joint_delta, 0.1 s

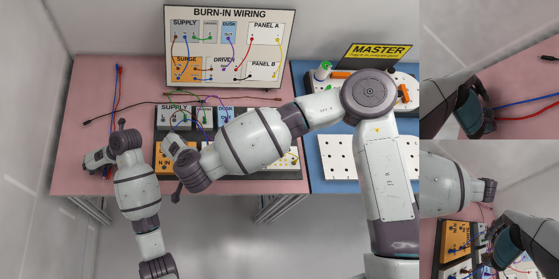R joints 114 15 -112 115 48 -82 69, 608 94 228, 26 -42 -87, 85 52 0, 33, tips 21 31 153, 34 84 155, 9 85 155. L joints 37 7 0 86 -34 -108 75, 701 396 6, -1 1 -100, 2 -100 -1, 10, tips 24 -37 133, 26 -79 135, 9 -54 93. Torso joints 552. Base. Camera 216 198 1201, 38 -18 -91, -28 -96 7

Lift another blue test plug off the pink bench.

R500500500500500500500501t500499500i500500500m500500500 L498499501495500506504499t500500500i500500500m500501500 B500500500
